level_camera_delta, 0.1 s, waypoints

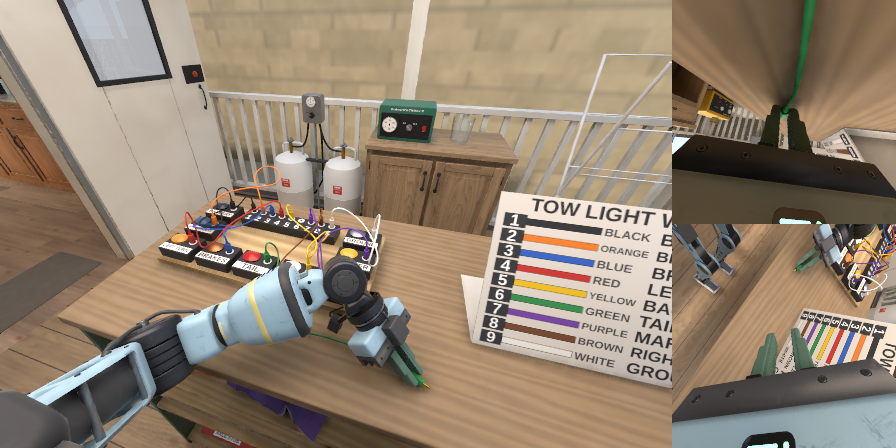R 427 251 118, -52 81 27, -43 -52 74, 21. L 132 481 226, 58 70 -41, 59 -2 80, 12. Base. Head 17 35. Camera 1362, 0 58 81, 100 0 0

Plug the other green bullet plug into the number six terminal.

R500500500500501499500 L500488500500501501488 B500500500
